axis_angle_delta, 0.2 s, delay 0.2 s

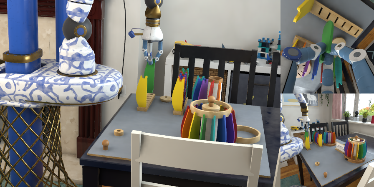R 319 185 205, 0 1 -100, 2 100 1, 0, tips 0 -10 146, 5 5 146, -5 5 145. Base. Camera 632 -1666 640, -18 94 -29, 98 20 4

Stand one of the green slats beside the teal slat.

position: 6.8 -0.1 9.0; rotation: 0.00 0.04 -1.00 8.1; gripper: 4.1; thumb: 0.0 3.1 -2.2; index: -3.3 -2.1 -3.4; middle: 3.3 -2.1 -3.4
base: 0.0 0.0 0.0
